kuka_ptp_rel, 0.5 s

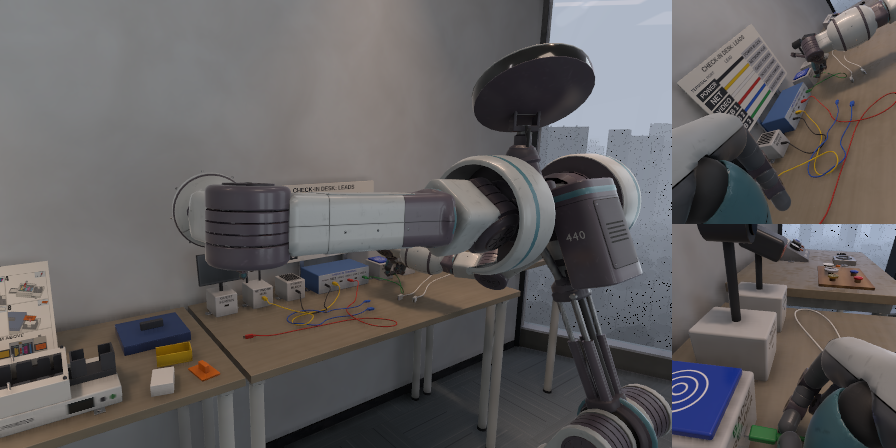R joints 70 21 -36 63 -6 -91 124, 942 -364 833, 47 -6 -88, -13 -99 0, 0, tips 23 49 132, 28 68 137, 8 56 78. L joints 58 94 -38 108 -55 48 129, 595 481 1089, 16 -10 -98, -60 78 -18, 10, tips 22 -37 154, 23 -79 155, 9 -55 93. Torso joints 482. Base. Camera -473 917 1425, 81 -55 -18, -56 -83 0

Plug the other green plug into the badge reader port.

R: PTP_REL {A1 2.22, A2 -1.20, A3 -0.14, A4 -3.32, A5 0.81, A6 -1.45, A7 -2.92}
L: GRIP(9.5)
